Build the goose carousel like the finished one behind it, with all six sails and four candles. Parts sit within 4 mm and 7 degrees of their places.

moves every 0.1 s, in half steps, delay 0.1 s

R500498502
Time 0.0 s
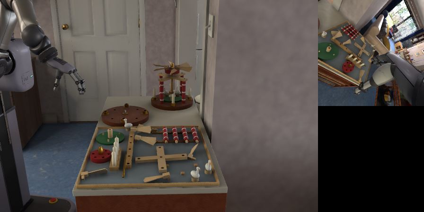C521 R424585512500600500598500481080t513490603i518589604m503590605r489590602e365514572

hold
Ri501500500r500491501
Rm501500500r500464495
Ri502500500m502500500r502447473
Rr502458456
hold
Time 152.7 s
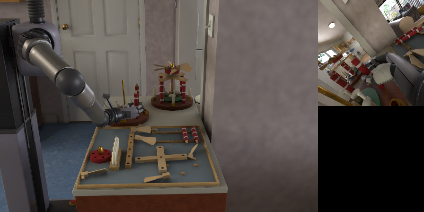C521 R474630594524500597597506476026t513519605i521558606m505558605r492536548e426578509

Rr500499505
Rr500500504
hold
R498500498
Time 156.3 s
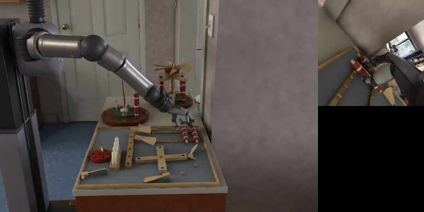C521 R525642557521598501598479503030t513518605i520561606m505560605r492534555e444554528

hold
hold
Rt500505500i500494500m500496500
Rt500506500i500493500m500495500
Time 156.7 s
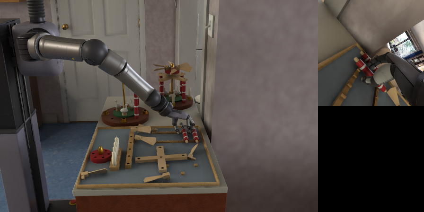C521 R525645557521598501598479503029t513518605i520560606m505560605r492534555e444557529

Rt500506500i500493500m500495500
Rt500505500i500493500m500495500
Rt500505500i500493500m500495500
Rt499500500i500498499m500495500
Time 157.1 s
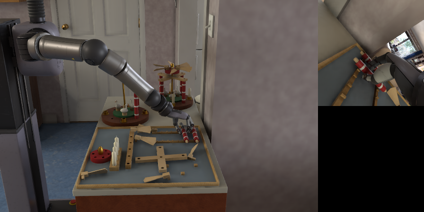C521 R525645557521598501598479503016t513525605i520552606m505554605r492534555e444557529

hold
Rt500510497i499493498m500497498
Rt502519494i499490497m500495497r500500497
Rt503524491i498488496m500492496
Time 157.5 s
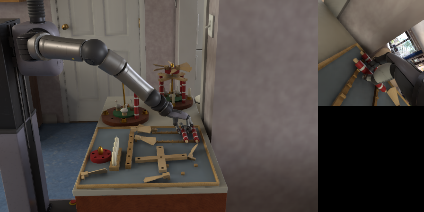C521 R525645557521598501598479503013t512524605i520550606m505551605r492534555e444557529

hold
Rt503522492r500500498
Rr500500498
Rr500500498
hold
Rr500500498
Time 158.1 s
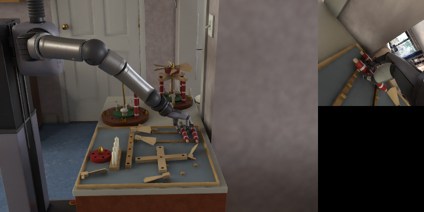C521 R525645557521598501598479503012t513526605i520550606m505551605r492534550e444557529

hold
hold
R498500502r500501498
hold
hold
hold
Rr500501499
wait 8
R495478505502502502500
R486458511506504501500
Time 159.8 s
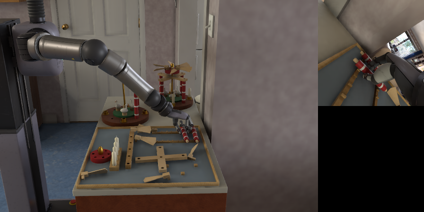C521 R525645557521598501598479503012t513526605i520550606m505551605r492536546e444557529

R459448531522514500500
R429452553538522498500t504522492
R410452567551528498500
R405444573552530495500
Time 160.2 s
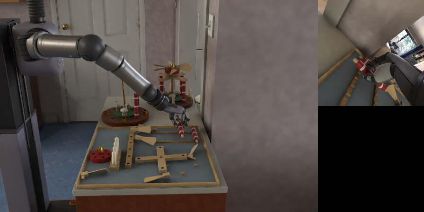C521 R520639561521597510598480494012t513526605i520550606m505551605r492536546e441553524

R408430572550528494500
R416416568547526492500
R423406563544524493500
R426400560541522492500
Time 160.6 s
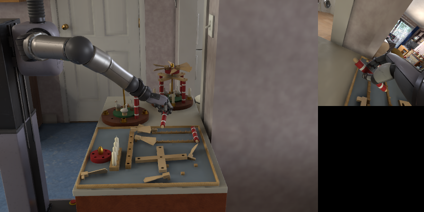C521 R504628574527590534594482472012t513526605i520550606m505551605r492536546e434552513

R433398561539522490500
R439394563538522488500
R446392564536520488500e486554482
R452390565536520487500
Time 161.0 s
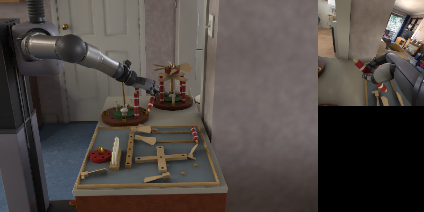C521 R493610584538578550588486455012t513526605i520550606m505551605r492536546e430550509

R452394565536522487500
R451398571536522485500
R442410585537522482500
R435424593538524478500e561616588
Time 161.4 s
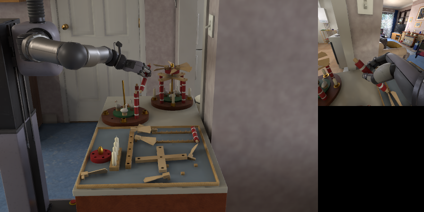C521 R485591595550562560581490442012t513526605i520550606m505551605r492536546e432556510

R426446599540526476500e533742634
R418472596542530475500e467840680
R412510581544532475500e437780672
R403556565542534475500e412714640
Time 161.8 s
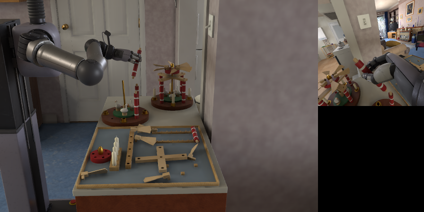C521 R474580612563542565574493433012t513526605i520550606m505551605r492536546e440580528

R402592542536530476500e415634583
R413610526526522476500e417586531
R423620514520516480500e408576511
R427622513518514480500e389576506
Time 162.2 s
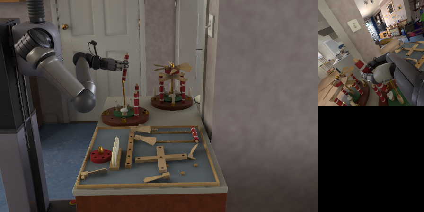C521 R459591620579519559560501420012t513526605i520550606m505551605r492536546e426610546

R429620512519512482500e376570505
R435614513517512482500e371560508
R453598508e393540506
R473578506505504493500e431522504
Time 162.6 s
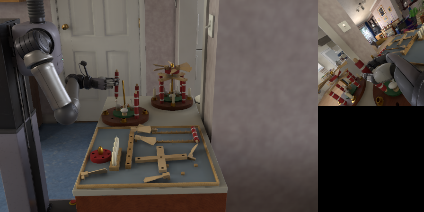C521 R448611622585503553553505415012t513526605i520550606m505551605r492536546e406622547

R490548502502502498500
hold
hold
hold
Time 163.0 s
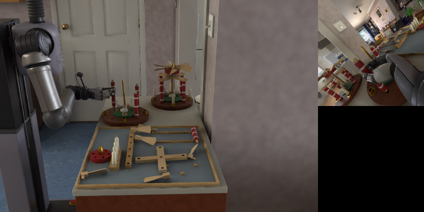C521 R444622622586499551551505414012t513526605i520550606m505551605r492536546e397625547

hold
hold
R502500500
hold
R502500500t505522492m499491496
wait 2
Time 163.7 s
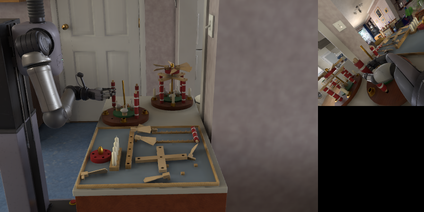C521 R444622622586499551551505414012t513526605i520550606m505551605r492536546e397625547

R502502502
R502506502500500498500
R504508499
R502508500
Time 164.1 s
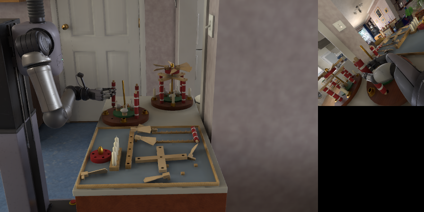C521 R445622622586499551551505414012t515526605i520550606m505550605r492536546e397625547

R502508500t502522492i498488496m500493497
R500506502
R500506502
R500506502
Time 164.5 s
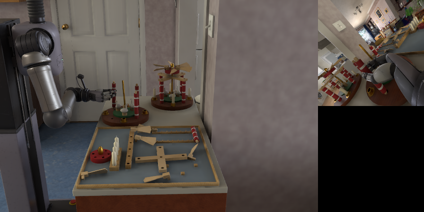C521 R445624622586499551551504414012t515526605i521551606m505550605r492536546e397625547

R500506502
R500506500
R500508500
R500512500
